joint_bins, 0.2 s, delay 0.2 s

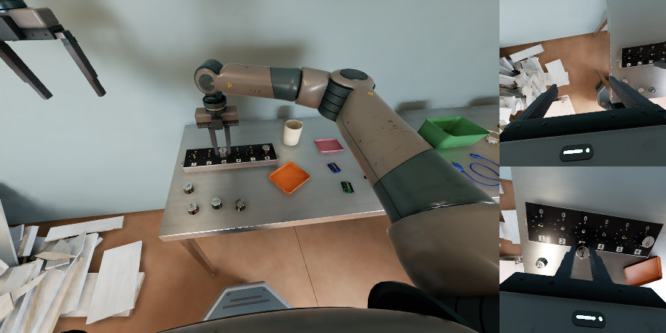R joints 93 10 -88 86 -87 93 -104, 612 37 96, -1 0 -100, 0 -100 0, 34. L joints 120 48 -98 74 -74 109 -152, 643 416 322, 0 0 -100, 0 -100 0, 128. Torso joints 661. Camera 135 -7 524, 66 -8 -74, -12 -99 0

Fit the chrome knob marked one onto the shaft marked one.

127 107 127 96 127 127 117 48 128 128 128 128 128 128 128 255 128
